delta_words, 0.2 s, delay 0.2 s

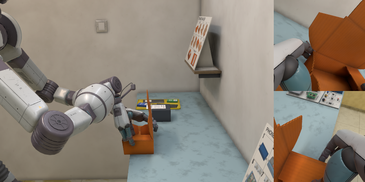R -39 552 1347, 35 90 26, -3 29 -96, 30, tips 21 23 153, 22 93 154, 9 54 93. L -12 584 1524, 7 42 -91, -100 0 -8, 119, tips 20 26 144, 30 -145 142, 6 -148 141. Base. Camera 1388, -1 24 97, 100 3 0

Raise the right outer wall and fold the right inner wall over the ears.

R right 7 down 17 near 2 tipnear 11 ccw 6 tipleft 7 close 1t501500500i500499500m500500500 L right 1 down 1 tipaway 0t501502499i500500501m500502503 B500500500
